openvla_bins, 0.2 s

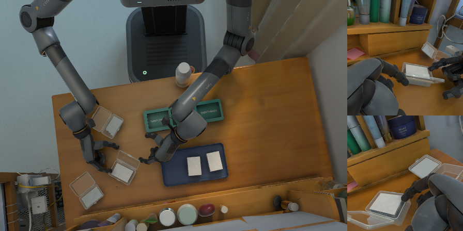R -227 157 1409, 76 31 57, -34 94 -6, 47, tips 17 3 123, 27 89 125, 6 44 75, -13 40 67. L -98 117 1389, -70 -6 72, 16 -98 7, 46, tips 17 -4 124, 27 -89 125, 6 -44 75, -13 -40 67. Base. Camera 1449, 0 -16 -99

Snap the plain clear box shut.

128 128 128 128 128 128 124 128 128 128 128 128 128 128 128 128 128 128 128 120 137 115 128 128 128 123 128 128 128 128 128 128 128 128 128 128 128 128 128 128 128
